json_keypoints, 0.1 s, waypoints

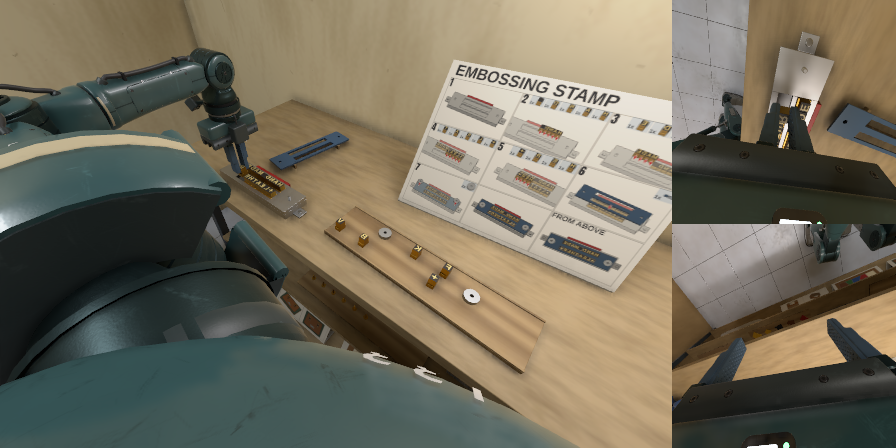R 260 -404 257, 0 0 -100, 0 100 0, 110. L 269 628 58, -1 -1 -100, 99 16 -1, 13. Base. Head 49 47. Camera 81 61 443, 45 52 -73, 76 -65 0
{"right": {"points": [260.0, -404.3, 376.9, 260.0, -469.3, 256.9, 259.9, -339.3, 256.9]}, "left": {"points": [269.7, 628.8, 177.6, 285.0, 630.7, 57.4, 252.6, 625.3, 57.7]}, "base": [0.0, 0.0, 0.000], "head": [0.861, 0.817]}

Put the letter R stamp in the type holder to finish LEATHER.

{"right": {"points": [259.8, -404.3, 377.3, 259.8, -469.4, 257.3, 259.8, -339.4, 257.2]}, "left": {"points": [268.3, 627.2, 163.6, 277.3, 628.1, 43.5, 257.6, 624.9, 43.7]}, "base": [0.1, -0.3, 0.000], "head": [0.854, 0.818]}
